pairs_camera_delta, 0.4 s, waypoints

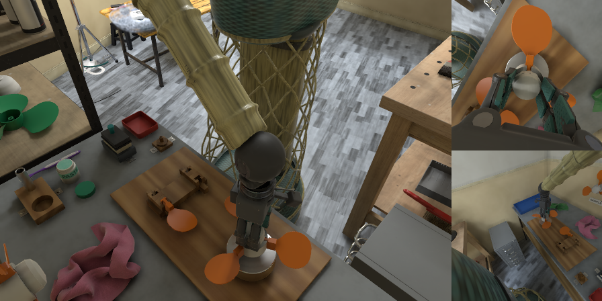R 59 173 733, 1 71 71, -41 65 -64, 50. Base. Camera 775, -1 -71 -70

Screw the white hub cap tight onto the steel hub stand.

position x=-1 y=+1 z=-1 rotation rx=-0.2 ry=+1.2 rz=+1.0 grip=+25 | base forward=+0 left=+0 turn_left=+0.0
